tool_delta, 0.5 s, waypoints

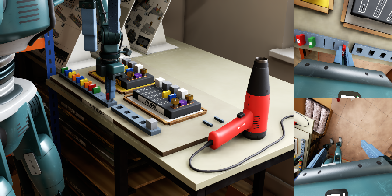R -76 242 844, 0 100 0, -26 0 -96, 110. L -119 655 1544, -1 100 0, 59 1 -81, 8. Base. Camera 1491, 0 40 92, 100 -1 0

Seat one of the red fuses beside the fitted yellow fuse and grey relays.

R499500500 L564533440500500500492 B500500500
